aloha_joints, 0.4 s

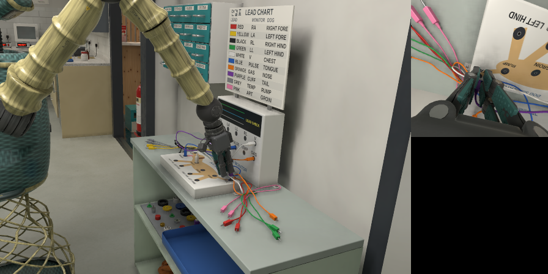R joints 150 25 -10 112 -32 -18 9, 717 -465 845, 32 -2 -95, 6 100 0, 11. Torso joints 494. Base. Camera 56 -1498 1328, 47 84 -29, 88 -47 4
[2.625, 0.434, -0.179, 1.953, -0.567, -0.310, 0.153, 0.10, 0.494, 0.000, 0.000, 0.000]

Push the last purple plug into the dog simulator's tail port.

[2.612, 0.437, -0.179, 1.951, -0.567, -0.301, 0.152, 0.00, 0.494, 0.000, 0.000, 0.000]
